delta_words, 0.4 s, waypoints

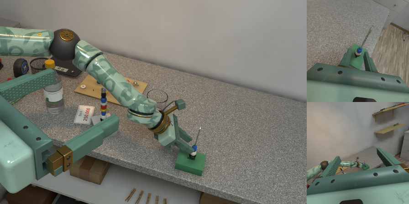R -71 252 290, 63 7 77, 77 3 -63, 110. L 187 703 643, 76 64 2, 3 0 -100, 37. Base. Camera 1699, 7 64 76, 99 -11 0

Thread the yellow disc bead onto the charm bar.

R right 0 L left 71 up 33 away 122 cw 5 close 1 B500500500
